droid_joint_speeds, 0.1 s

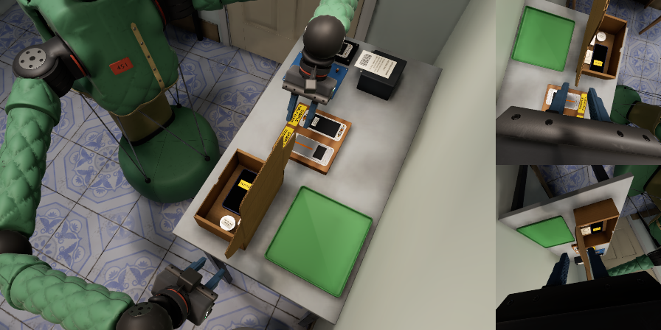R joints 87 41 -61 75 123 -99 -62, 874 -230 230, -21 66 -72, -96 -29 1, 36. L joints 99 50 -74 108 -72 84 -8, 739 161 241, 14 -42 -90, -93 -35 2, 36. Torso joints 459. Base. Camera 1064 -232 996, -37 26 -89, 66 75 -6

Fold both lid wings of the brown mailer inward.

[-0.10, -0.04, 0.00, 0.09, -0.03, 0.06, -0.02, 0.67, -0.04, -0.01, -0.04, 0.08, -0.15, -0.08, 0.02, 0.67, 0.000, 0.000, 0.000, 0.00]
